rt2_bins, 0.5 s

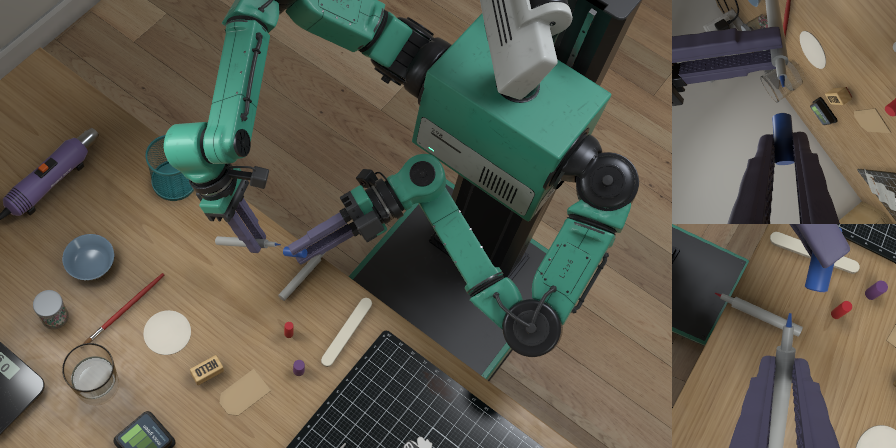R 446 -207 124, -6 47 -88, 94 31 10, 13. L 431 -125 167, 87 -39 -32, -8 51 -85, 14. Camera 964 283 1571, -38 -25 -89, -62 78 5

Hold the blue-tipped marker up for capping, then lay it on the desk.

0 131 130 130 133 132 113 255 130 119 123 127 128 129 255
